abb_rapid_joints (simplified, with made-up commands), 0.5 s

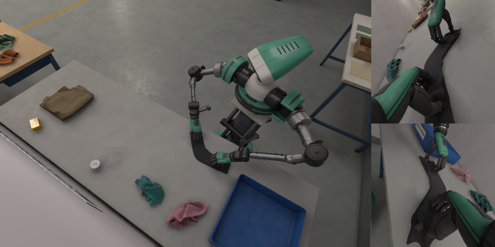R joints 36 58 -44 121 68 -57 -13, 429 -123 20, 2 3 -100, 50 86 3, 52, tips 15 13 124, 21 80 125, 4 80 125, -13 80 121, -28 82 109. L joints 103 59 -119 116 80 -28 2, 456 116 21, 4 -2 -100, -53 84 -4, 51, tips 15 -14 124, 21 -80 125, 4 -80 126, -13 -81 121, -27 -83 110. Torso joints 240. Base. Camera 991 308 1161, -41 -40 -82, -75 66 5
T_ROB_R: MoveAbsJ [36.4,57.7,-44.4,120.5,68.2,-56.9,-12.7], v10, fine, tool0;
T_ROB_R: g_MoveTo 51.9;
T_ROB_R: Set_thumb [14.7,12.7,124.0];
T_ROB_R: Set_index [21.3,79.5,125.2];
T_ROB_R: Set_middle [3.7,79.7,125.1];
T_ROB_R: Set_ring [-12.9,80.3,121.5];
T_ROB_R: Set_little [-27.6,82.1,109.4];
T_ROB_L: MoveAbsJ [103.2,58.6,-118.6,115.9,79.7,-28.3,1.8], v10, fine, tool0;
T_ROB_L: g_MoveTo 51.2;
T_ROB_L: Set_thumb [14.7,-14.0,124.0];
T_ROB_L: Set_index [21.2,-80.1,125.3];
T_ROB_L: Set_middle [3.7,-80.1,125.5];
T_ROB_L: Set_ring [-12.6,-80.7,121.4];
T_ROB_L: Set_little [-27.4,-83.0,109.6];
Set_torso [240.0];
Set_base [0.0,0.0,0.0];

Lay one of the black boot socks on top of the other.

T_ROB_R: MoveAbsJ [35.9,58.6,-44.0,121.0,68.8,-56.5,-13.1], v10, fine, tool0;
T_ROB_R: g_MoveTo 68.4;
T_ROB_R: Set_thumb [14.7,4.5,124.0];
T_ROB_R: Set_index [21.4,87.5,125.2];
T_ROB_R: Set_middle [3.7,87.4,125.1];
T_ROB_R: Set_ring [-12.9,88.0,121.5];
T_ROB_R: Set_little [-27.2,87.8,109.3];
T_ROB_L: MoveAbsJ [103.2,59.5,-118.7,116.4,79.7,-28.3,1.3], v10, fine, tool0;
T_ROB_L: g_MoveTo 66.5;
T_ROB_L: Set_thumb [14.6,-5.9,124.0];
T_ROB_L: Set_index [21.2,-87.4,125.3];
T_ROB_L: Set_middle [3.7,-87.4,125.5];
T_ROB_L: Set_ring [-12.6,-88.0,121.4];
T_ROB_L: Set_little [-27.3,-89.6,108.8];
Set_base [0.0,0.1,0.0];
